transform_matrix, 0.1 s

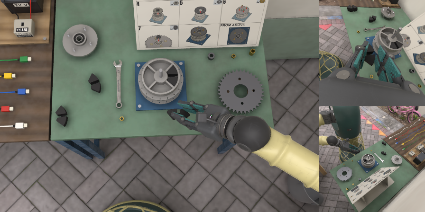R 561 -12 138, 16 75 -64, 98 -20 0, 27. Camera 310 -22 1115, 25 8 -97, 31 -95 0
matrix: 0.126 0.980 0.157 0.561 0.630 -0.201 0.750 -0.012 0.767 0.004 -0.642 0.138; gripper: 0.027

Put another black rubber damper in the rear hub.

matrix: 0.109 0.984 0.137 0.582 0.632 -0.175 0.755 0.002 0.767 0.004 -0.642 0.177; gripper: 0.000
